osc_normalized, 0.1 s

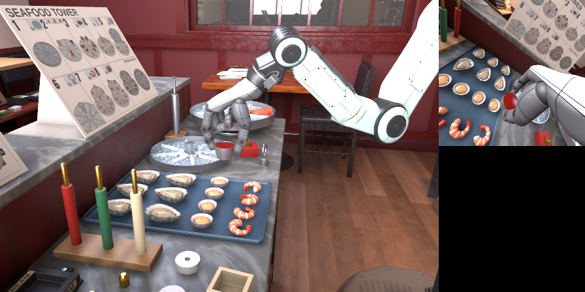R 618 279 108, 2 0 -100, 100 -8 2, 27, tips 19 25 149, 19 88 150, 8 54 76, -13 51 67. Base. Camera 447 1031 404, 22 -91 -36, -97 -24 0

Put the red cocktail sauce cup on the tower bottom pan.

[0.048, -0.169, 0.018, 0.003, 0.000, 0.020, 0.80, 0.000, 0.000, 0.000, 0.000, 0.000, 0.000, 0.000, 0.000, 0.000, 0.000, 0.000, 0.000, 0.000, 0.000, 0.000]
